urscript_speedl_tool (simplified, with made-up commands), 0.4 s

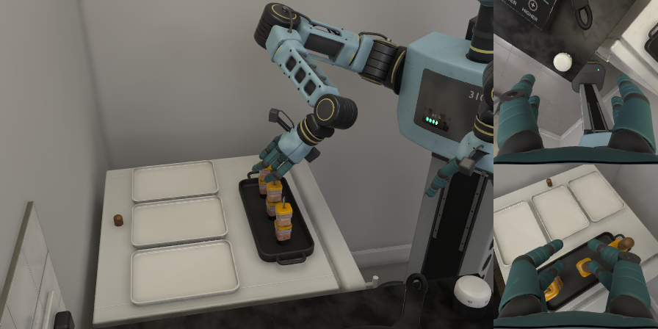R 38 664 978, -62 75 23, 32 -2 95, 34, tips 19 -25 131, 19 25 131, -19 27 130, -19 -25 131. L 381 553 701, 0 100 0, -71 0 70, 112, tips 19 66 131, 19 -66 131, -19 -66 131, -19 66 131. Base. Camera 837, -1 56 83, 100 1 0

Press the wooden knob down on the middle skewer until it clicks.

right: speedl(in_tool([0.078, -0.014, -0.034, 0.02, 0.00, -0.03]), a=5)
right: rq_move(162)
right: set_thumb([0.000, -0.007, 0.000])
right: set_index([0.000, 0.010, 0.000])
right: set_middle([0.000, 0.011, 0.000])
right: set_ring([0.000, -0.010, 0.000])
left: speedl(in_tool([0.002, 0.000, 0.001, 0.00, 0.00, 0.00]), a=5)
left: rq_move(0)
left: set_thumb([0.000, 0.000, 0.000])
left: set_index([0.000, 0.000, 0.000])
left: set_middle([0.000, 0.000, 0.000])
left: set_ring([0.000, 0.000, 0.000])
set_base([0.000, 0.000, 0.000])
